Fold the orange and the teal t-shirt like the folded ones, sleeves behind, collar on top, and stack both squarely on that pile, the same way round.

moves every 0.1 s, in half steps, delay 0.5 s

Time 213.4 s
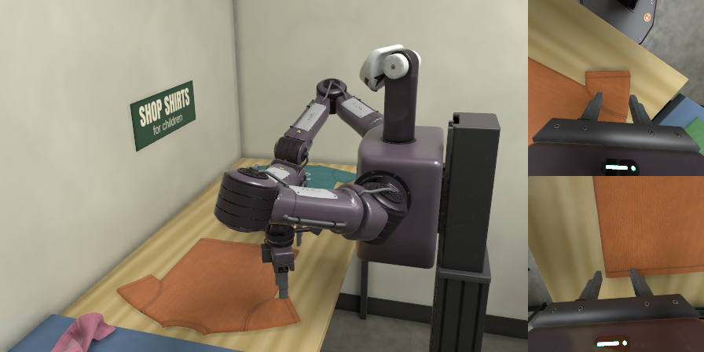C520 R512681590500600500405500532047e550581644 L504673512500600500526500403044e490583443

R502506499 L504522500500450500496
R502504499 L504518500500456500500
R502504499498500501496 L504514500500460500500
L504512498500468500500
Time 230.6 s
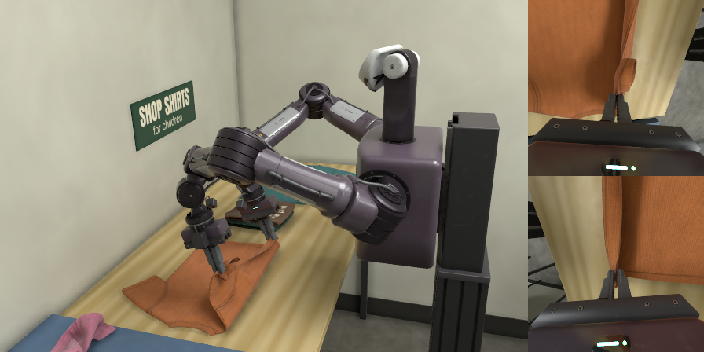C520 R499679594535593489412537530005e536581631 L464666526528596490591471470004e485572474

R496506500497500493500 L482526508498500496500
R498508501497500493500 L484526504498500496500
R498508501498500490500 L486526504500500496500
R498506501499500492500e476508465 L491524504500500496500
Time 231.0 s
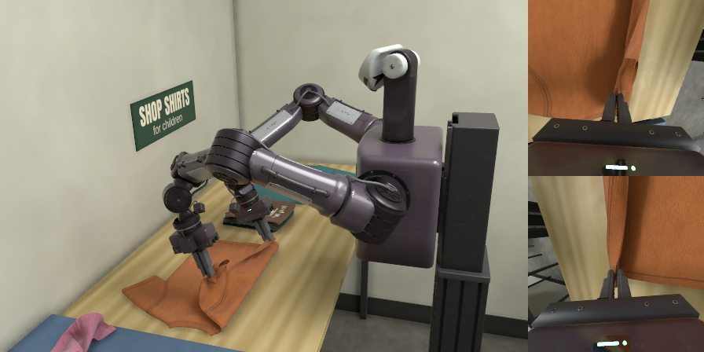C520 R497680595542590486415544529005e531582627 L458670528531594489589467470004e483576482

R499506498497500493500e482502468 L494524502498500496500
R500504500498500494500e484504472 L498520501498500496500
R501504502498500494500e485506476 L500516500498500496500
R502506499498500494500 L501516497498500496500
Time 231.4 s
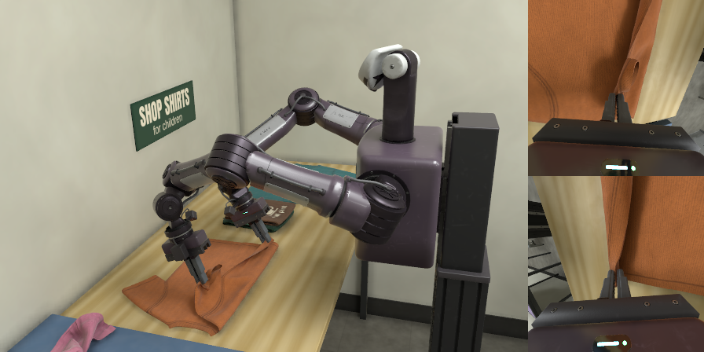C520 R495682595548586484418551528004e527584622 L453676530534593488588464470004e482581490

R504504498 L502514499498500496500
R504504498500500496500 L502510499498500494500
L504506498
hold
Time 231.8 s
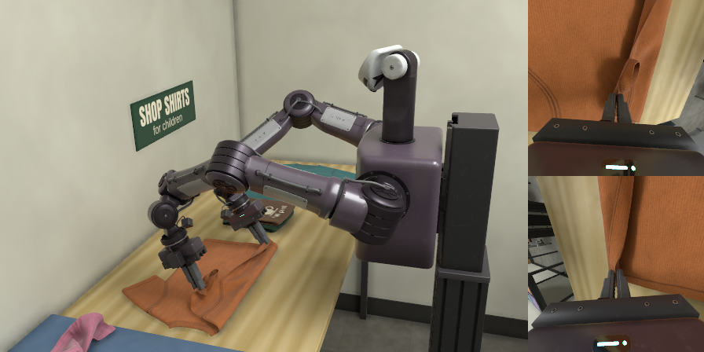C520 R494683596552584483421555527004e524584617 L452681530537592487587461470004e482585495

hold
hold
hold
R504498500
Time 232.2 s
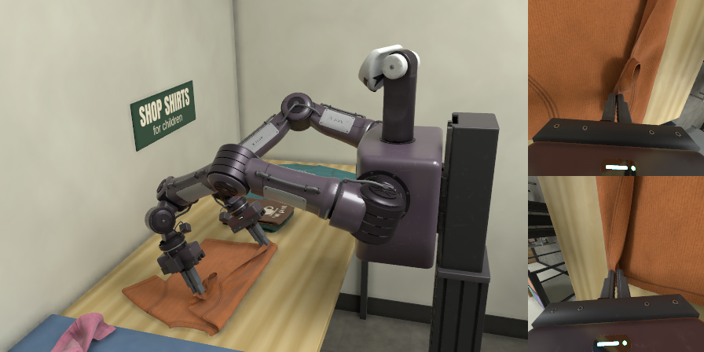C520 R494684595555582482422557526003e523586614 L451684531540590486586457471004e482588499

L505500496
R506498498 L507500495
hold
hold
hold
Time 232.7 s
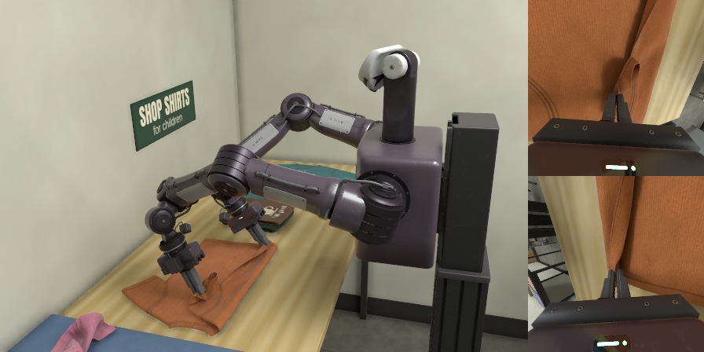C520 R494684595554582482422557526003e523585614 L451684530540591486586458471004e482588499

R503498501500500504510 L504498498501500502510
R503498501501500506500 L504498498502500504511
R504498498503500507500 L504498498502500506500
R502500499505500511514 L502500499501500508507
R500498500505502513500 L502500499501500508500
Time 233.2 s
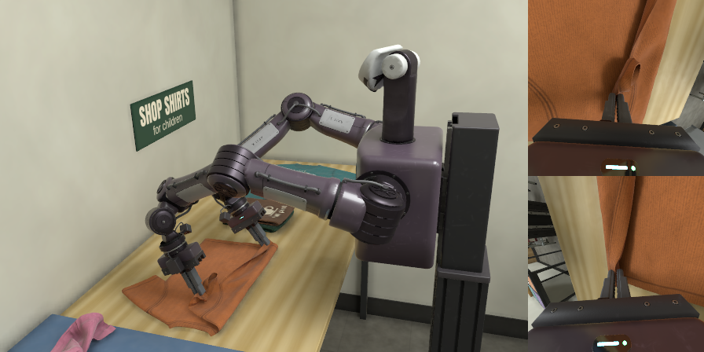C520 R495684595554582482422557526003e523585615 L452684530540591486586458471004e482588498

R501498502504502514510 L500500500503500507505
R498498501504500516500 L498498501504500509500
R494498502506500519505 L496498502505500511505
R494498502507500521500 L494500502505500513500
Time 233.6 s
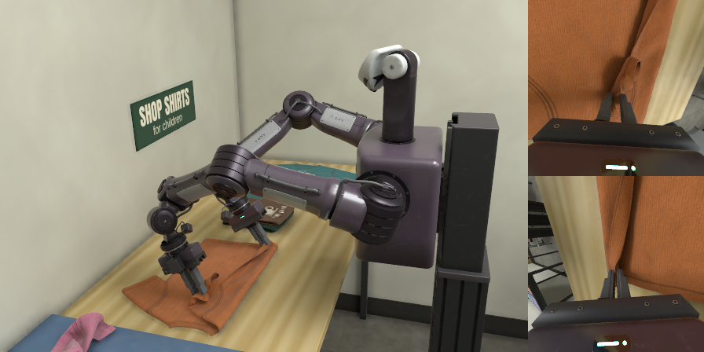C520 R495684595550585484419553527005e526584620 L452684530537592487587461470018e481587494

R494498502507500521505 L492500501504500514504
R490498502507500521500 L492498501504500514500
R489498505506500519500 L491498504505500513500
R486500504504500516500 L487500505505500511500
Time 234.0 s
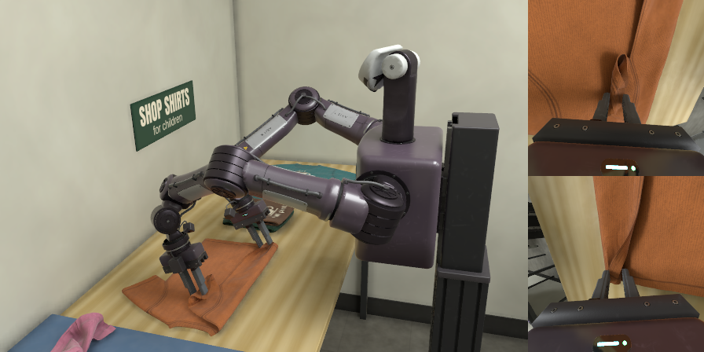C520 R494684596540591487414542529027e531582626 L451684530531595489590467470028e481585489

R483500505505500511500 L483500507503500507500
R479500507504500509500 L479500507503500507500
R475500508504500509503 L477500508503500507503
R473500509504500509500 L475500508503500507500
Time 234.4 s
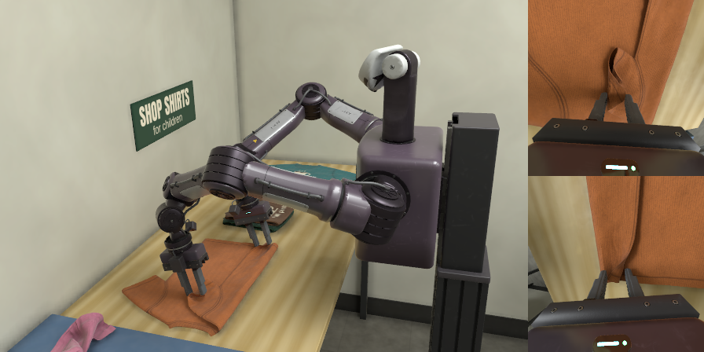C520 R492684597525597491409526531032e536580631 L449684531521597493592478469032e480584483

R473500509502500510500 L473500509502500510500
R473500509502500510500 L473500509502500510500
R473500509504500509500e492518501 L472498510503500507504
R473500509504500509500 L473498507503500507500e496520510
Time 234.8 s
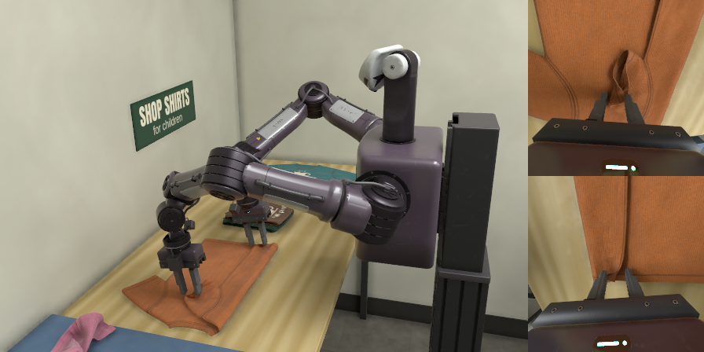C520 R487684598516599494407517532032e536580631 L444684533515599495594484468032e480585484

R476500510503500507500 L475498507503500507500e495524509
R477496508502500506500 L479496507e498518516
R479490507502500504500 L482490508502500504500e499514524
R482486508 L482486508
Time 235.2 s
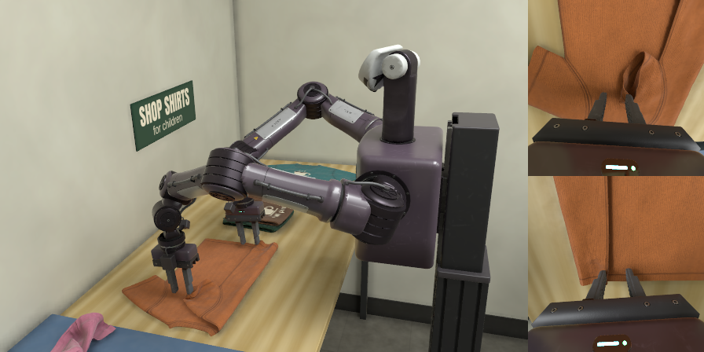C520 R481684600509600496406510532035e535582632 L438684535508600497594491468036e480586486

R482482508501500502500 L481482506501500502500
R481476506502500504500 L481476506502500504500
R481474506 L483474505
R483472505501500502500 L484472504
